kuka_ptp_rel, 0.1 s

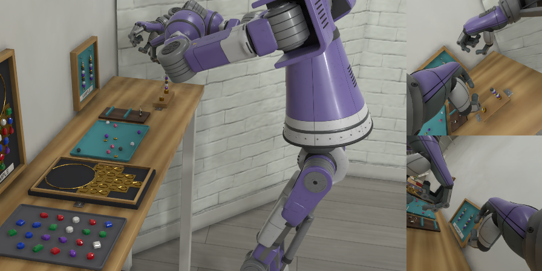R joints 62 27 -26 52 113 -67 -80, 614 -135 155, 26 62 -74, 30 68 67, 8, tips 17 31 106, 18 64 108, 6 43 74, -10 40 66. L joints 75 5 -71 93 25 -98 75, 486 -92 131, 1 0 -100, -100 -5 -1, 8, tips 18 -30 107, 18 -64 108, 7 -44 73, -10 -40 66. Torso joints 519. Base. Camera -265 1495 729, 32 -84 -44, -93 -37 4

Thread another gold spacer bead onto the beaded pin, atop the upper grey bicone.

R: PTP_REL {A1 0.03, A2 0.07, A3 0.02, A4 0.17, A5 0.00, A6 0.02, A7 0.10}
R: GRIP(8.0)
L: PTP_REL {A1 -0.71, A2 3.73, A3 0.70, A4 3.93, A5 0.48, A6 -0.71, A7 0.11}
L: GRIP(8.3)
